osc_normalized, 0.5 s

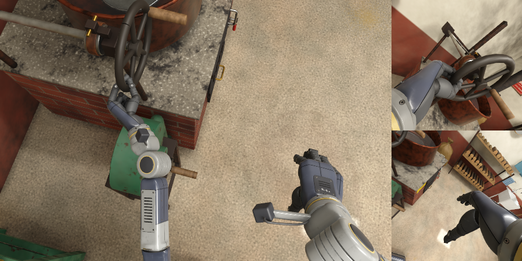R 541 -32 1242, 0 0 -100, 100 0 0, 96, tips 15 -12 123, 21 106 124, 4 106 125, -13 107 122, -28 104 102. L 731 408 1101, 100 8 -4, 8 -100 -2, 0, tips 17 -47 120, 25 -53 124, 7 -47 123, -10 -43 56, -22 -41 51. Camera 403 149 1906, 29 6 -96, 25 -97 1

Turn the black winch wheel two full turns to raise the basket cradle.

[0.008, -0.007, 0.000, 0.000, 0.000, -0.003, -1.00, 0.000, 0.000, 0.000, 0.000, 0.000, 0.000, 0.000, 0.000, 0.000, 0.000, 0.000, 0.000, 0.000, 0.000, 0.000, 0.368, -0.022, -0.233, 0.003, -0.328, -0.130, 1.00, -0.004, -0.012, -0.001, -0.002, 0.008, -0.001, 0.000, 0.000, 0.000, 0.000, 0.000, 0.000, 0.000, 0.000, 0.000]
